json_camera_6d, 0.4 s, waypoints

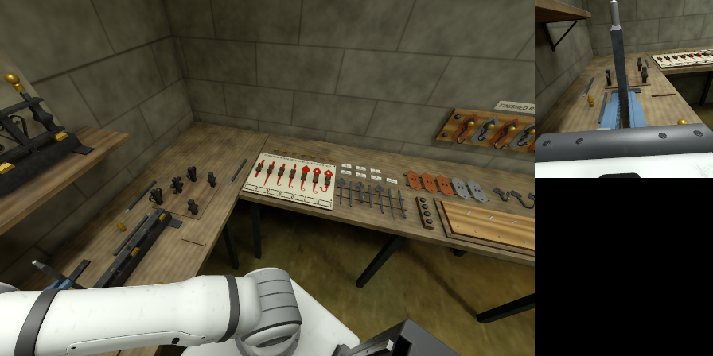R -530 275 547, 29 -58 77, 96 20 -21, 12. Base. Camera 774, 0 -72 -70
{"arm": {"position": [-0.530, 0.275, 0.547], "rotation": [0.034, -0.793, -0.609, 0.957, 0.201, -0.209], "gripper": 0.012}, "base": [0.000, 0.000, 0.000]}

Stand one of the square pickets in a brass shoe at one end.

{"arm": {"position": [-0.530, 0.290, 0.559], "rotation": [0.033, -0.788, -0.615, 0.957, 0.202, -0.207], "gripper": 0.000}, "base": [0.000, 0.000, 0.000]}
